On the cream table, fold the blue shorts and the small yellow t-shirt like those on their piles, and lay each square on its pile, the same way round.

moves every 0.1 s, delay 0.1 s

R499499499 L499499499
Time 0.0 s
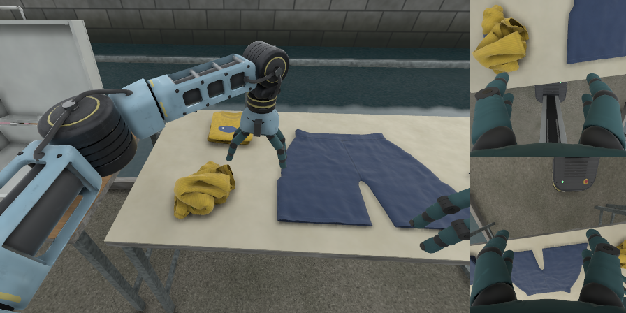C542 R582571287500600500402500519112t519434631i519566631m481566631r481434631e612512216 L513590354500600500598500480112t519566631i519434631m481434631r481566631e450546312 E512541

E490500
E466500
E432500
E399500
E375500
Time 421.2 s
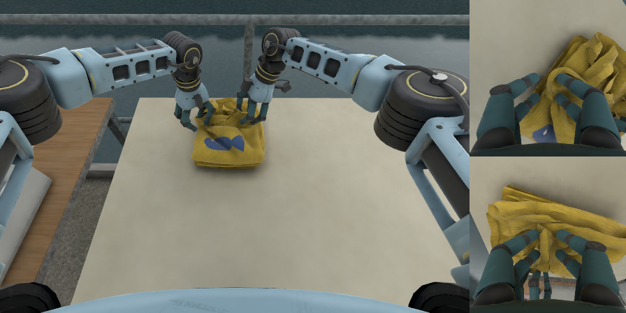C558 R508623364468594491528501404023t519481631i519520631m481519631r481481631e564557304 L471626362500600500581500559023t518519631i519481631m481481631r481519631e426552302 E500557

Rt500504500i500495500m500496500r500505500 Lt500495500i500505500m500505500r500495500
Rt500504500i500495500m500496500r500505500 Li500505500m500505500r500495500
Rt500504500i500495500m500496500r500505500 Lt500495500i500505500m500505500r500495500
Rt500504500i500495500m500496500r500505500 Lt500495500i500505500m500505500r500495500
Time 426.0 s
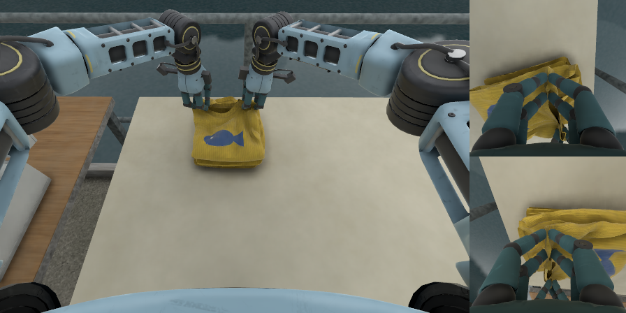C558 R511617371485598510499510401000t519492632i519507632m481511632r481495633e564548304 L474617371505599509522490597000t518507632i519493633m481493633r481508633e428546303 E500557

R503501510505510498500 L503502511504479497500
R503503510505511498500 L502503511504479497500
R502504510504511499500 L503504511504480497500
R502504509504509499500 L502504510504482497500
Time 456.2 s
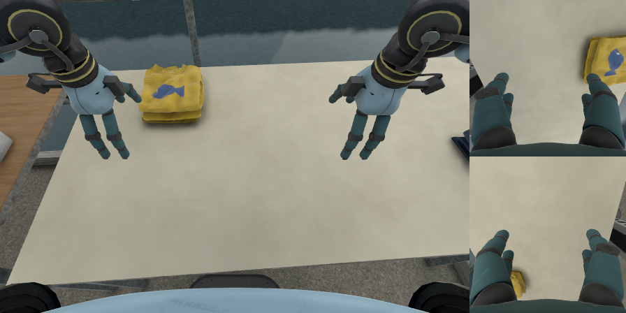C558 R557585324500599514500514401112t519434631i519566631m481566631r481434631e617532269 L442585324500599514500486599112t518566631i519434631m481434631r481566631e382534268 E500557

B447457488
B450459489
B454463490
B459466491
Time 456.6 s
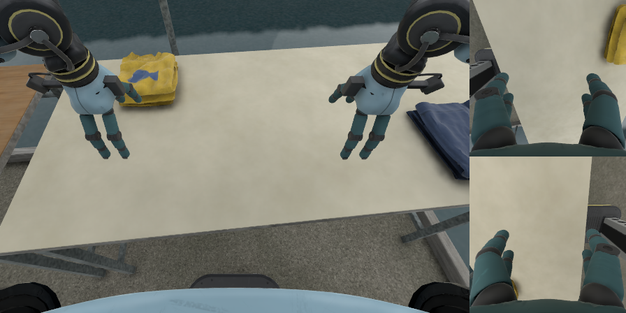C558 R557585324500599514500514401112t519434631i519566631m481566631r481434631e617532269 L442585324500599514500486599112t518566631i519434631m481434631r481566631e382534269 E500557

B465471492
B471476494
B478482495
B485488496
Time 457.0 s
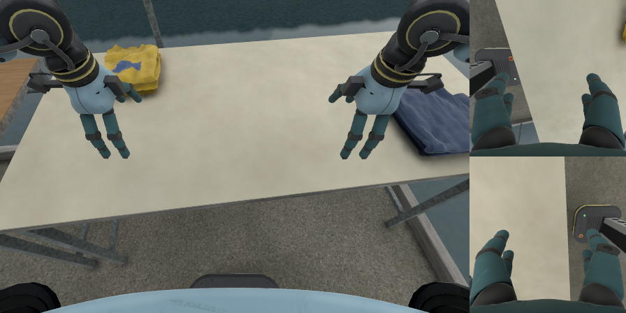C558 R557585325500599514500514401112t519434631i519566631m481566631r481434631e616532270 L442585324500599514500486599112t518566631i519434631m481434631r481566631e382534269 E500557

B493494498
hold
hold
hold
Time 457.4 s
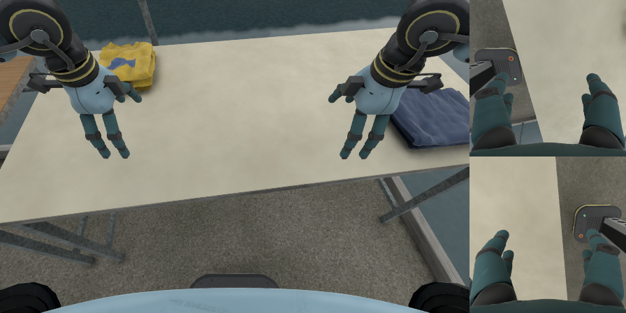C558 R557585325500599514500514401112t519434631i519566631m481566631r481434631e616532270 L442585324500599514500486599112t518566631i519434631m481434631r481566631e382534269 E500557

hold
hold
hold
hold
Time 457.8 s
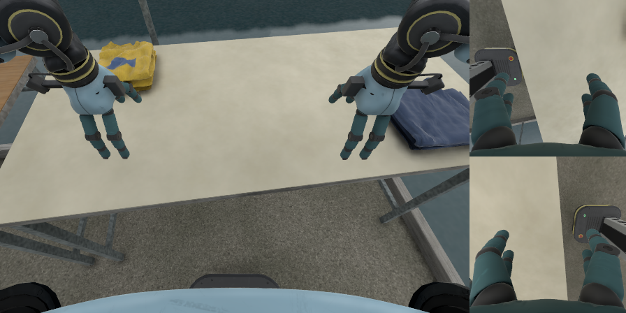C558 R557585324500599514500514401112t519434631i519566631m481566631r481434631e617532269 L442585324500599514500486599112t518566631i519434631m481434631r481566631e382534268 E500557

hold
hold
hold
hold
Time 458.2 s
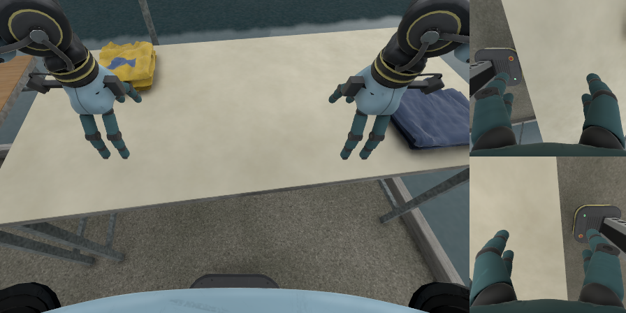C558 R557585324500599514500514401112t519434631i519566631m481566631r481434631e617532269 L442586324500599513500487599112t518566631i519434631m481434631r481566631e382534268 E500557

hold
hold
hold
hold
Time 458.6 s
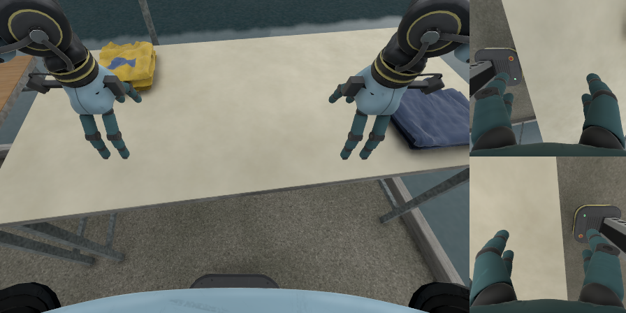C558 R557585324500599514500514401112t519434631i519566631m481566631r481434631e617532269 L442586324500599514500486599112t518566631i519434631m481434631r481566631e382534268 E500557

hold
hold
hold
hold
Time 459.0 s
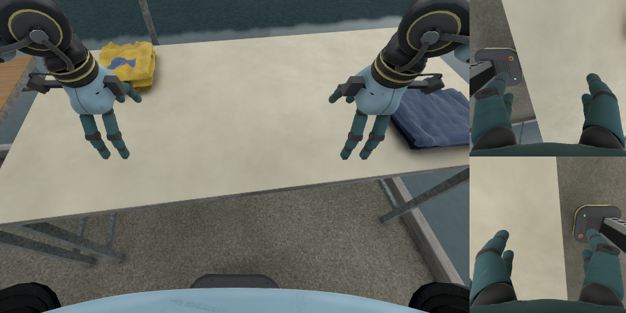C558 R557585324500599514500514401112t519434631i519566631m481566631r481434631e617532269 L442586324500599514500486599112t518566631i519434631m481434631r481566631e382534268 E500557

done
